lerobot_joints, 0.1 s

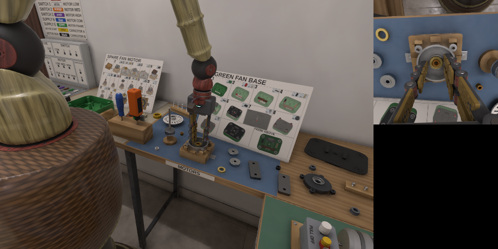R joints 43 17 44 97 1 23 -38, 384 -330 66, 0 0 -100, 11 99 0, 33. Torso joints 287. Base. Camera -242 -489 484, 83 28 -48, 33 -94 3
{"j1.pos": 43.3, "j2.pos": 16.5, "j3.pos": 43.6, "j4.pos": 96.6, "j5.pos": 0.8, "j6.pos": 23.2, "j7.pos": -37.9, "grip.pos": 25, "t1.pos": 287.2, "forward.pos": 0.0, "left.pos": 0.0, "turn_left.pos": 0.0}

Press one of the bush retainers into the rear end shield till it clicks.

{"j1.pos": 43.5, "j2.pos": 14.7, "j3.pos": 42.4, "j4.pos": 97.3, "j5.pos": 0.7, "j6.pos": 25.6, "j7.pos": -38.1, "grip.pos": 41, "t1.pos": 287.2, "forward.pos": 0.0, "left.pos": 0.0, "turn_left.pos": 0.0}
